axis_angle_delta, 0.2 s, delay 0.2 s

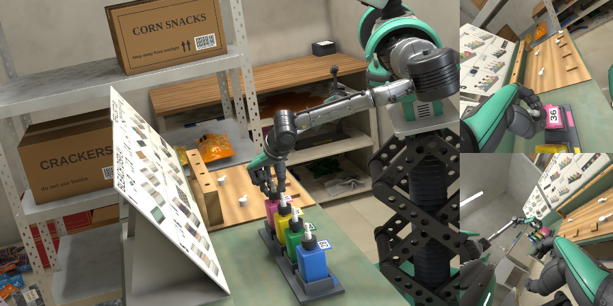R 197 -6 183, -59 81 -1, 81 59 -1, 51, tips 15 14 124, 24 80 126, 6 80 125, -10 40 66, -21 39 60. L 398 446 129, 0 1 -100, -69 72 1, 24, tips 17 -26 124, 25 -65 125, 6 -65 125, -10 -43 56, -22 -42 51. Base. Camera 200 1676 707, 22 -91 -34, -97 -17 -17

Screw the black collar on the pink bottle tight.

right position: 0.1 0.0 0.0; gripper: 5.1; thumb: 0.0 0.0 0.0; index: 0.0 0.0 0.0; middle: -0.1 -0.1 0.0; ring: 0.0 0.0 0.0; little: 0.0 0.0 0.0
left position: 0.1 0.0 -0.1; rotation: -0.01 0.00 -1.00 48.9; gripper: 0.9; thumb: 0.0 -2.9 -1.0; index: -0.2 1.3 -0.4; middle: -0.1 1.6 -0.7; ring: 0.0 0.0 0.0; little: 0.0 0.0 0.0
base: 0.0 0.0 0.0
